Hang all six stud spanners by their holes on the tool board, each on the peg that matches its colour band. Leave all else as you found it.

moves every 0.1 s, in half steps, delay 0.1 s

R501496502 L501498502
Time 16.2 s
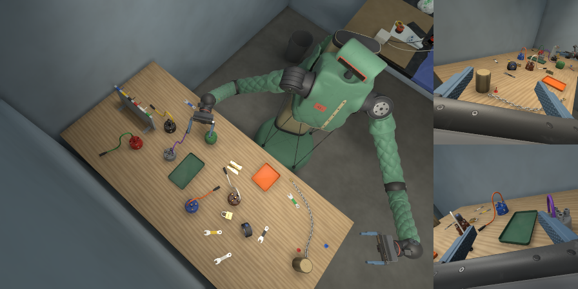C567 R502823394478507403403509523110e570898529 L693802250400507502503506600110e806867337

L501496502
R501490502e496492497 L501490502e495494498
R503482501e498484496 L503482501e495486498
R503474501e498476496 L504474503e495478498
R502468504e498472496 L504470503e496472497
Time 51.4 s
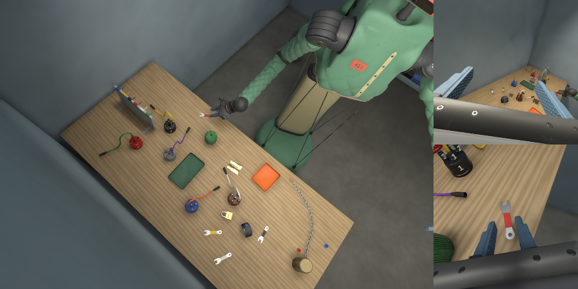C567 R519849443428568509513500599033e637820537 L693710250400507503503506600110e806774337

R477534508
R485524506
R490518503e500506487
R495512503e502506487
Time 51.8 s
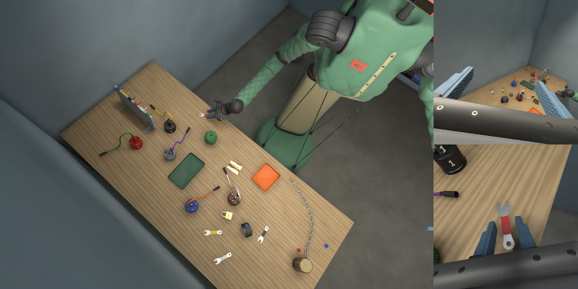C567 R514856444428568509513500599033e634820537 L693710250400507503503506600110e806774337

Re500504491
hold
R499502503
R499502503500500500467
hold
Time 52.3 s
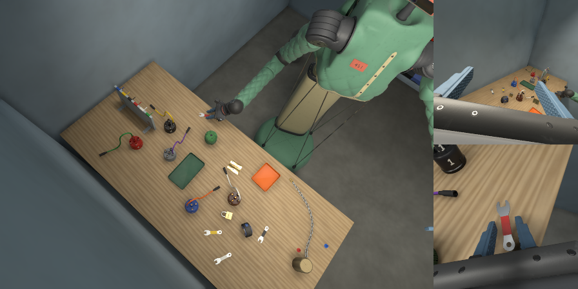C567 R514857444427568509512500599033e635820536 L693710250400507502503506600110e806774337

hold
hold
hold
hold
R497482504
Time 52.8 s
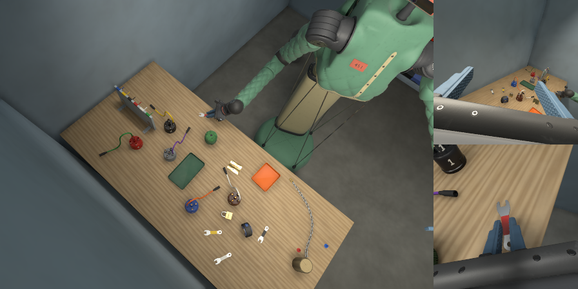C567 R514857444427568509512500599013e635820536 L693710250400507503503506600110e806774337

R493458504
R485430501497502499500
R476414502496502500500
R461400503489506501500e459508483
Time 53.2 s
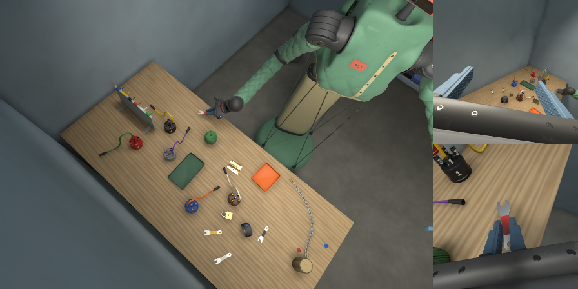C567 R512847444427568509513501599013e632820537 L693710250400507503503506600110e806774337

R446396501481510503500e457514471
R428398502472514503500e451520456
R416404500463518504500e448522444
R403420502455522501500e449526430
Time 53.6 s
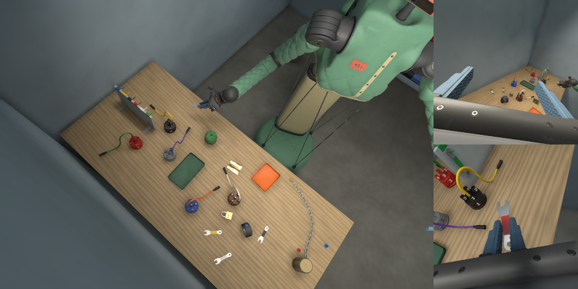C567 R500826444427568504520516597013e624821533 L693710250400507502503506600110e806774337

R394434502449526502500
R390452502445528500500
R390466502442530497500e451528399
R394478502439530492500e452526389
